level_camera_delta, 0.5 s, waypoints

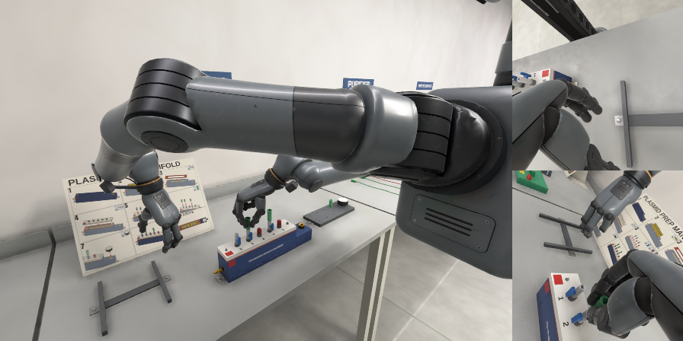R -28 343 586, -10 99 0, -99 -10 10, 2, tips 17 39 122, 24 55 123, 6 60 123, -14 43 56. L -282 357 544, -38 90 22, -84 -44 31, 72, tips 17 -2 124, 28 -91 125, 6 -91 125, -13 -41 67. Base. Camera 491, -1 30 95, 100 2 0

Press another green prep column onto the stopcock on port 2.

R500500500500500499505t500497500i500503500m500503500r500500500 L499501500500500500501t500500500i500500500m500500500r500500500 B500500500
